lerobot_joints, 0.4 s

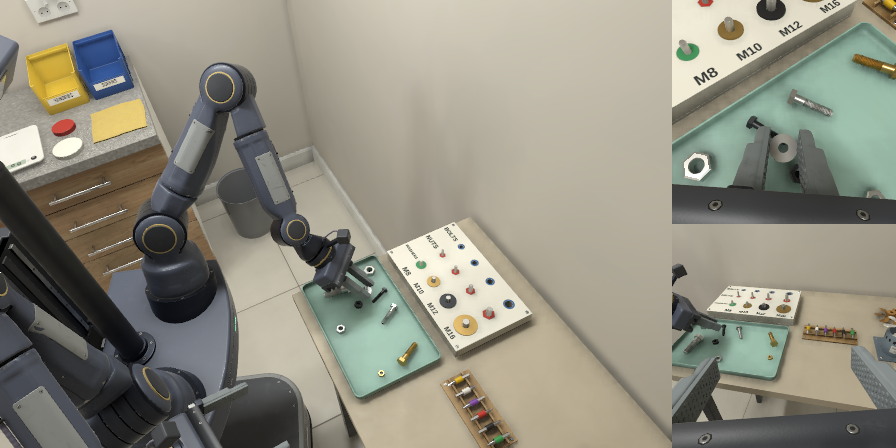R joints 58 -26 -5 140 62 74 47, 296 -269 263, 80 49 -34, 54 -84 6, 110. L joints 10 38 25 128 39 -30 113, 485 82 54, 64 -27 -72, -39 -92 0, 22. Torso joints 516. Base. Camera 471 -577 1023, -3 66 -75, 99 -8 -11
{"right_j1.pos": 57.8, "right_j2.pos": -26.0, "right_j3.pos": -5.3, "right_j4.pos": 140.0, "right_j5.pos": 61.9, "right_j6.pos": 74.3, "right_j7.pos": 47.5, "right_grip.pos": 100, "left_j1.pos": 10.4, "left_j2.pos": 38.0, "left_j3.pos": 25.4, "left_j4.pos": 127.5, "left_j5.pos": 38.6, "left_j6.pos": -29.8, "left_j7.pos": 113.1, "left_grip.pos": 20, "t1.pos": 515.5, "forward.pos": 0.0, "left.pos": 0.0, "turn_left.pos": 0.0}

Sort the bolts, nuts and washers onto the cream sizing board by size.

{"right_j1.pos": 57.8, "right_j2.pos": -26.1, "right_j3.pos": -5.3, "right_j4.pos": 140.0, "right_j5.pos": 61.9, "right_j6.pos": 74.3, "right_j7.pos": 47.5, "right_grip.pos": 100, "left_j1.pos": 3.6, "left_j2.pos": 38.2, "left_j3.pos": 12.5, "left_j4.pos": 110.6, "left_j5.pos": 55.2, "left_j6.pos": -18.2, "left_j7.pos": 101.6, "left_grip.pos": 0, "t1.pos": 515.3, "forward.pos": 0.1, "left.pos": -0.1, "turn_left.pos": 0.0}
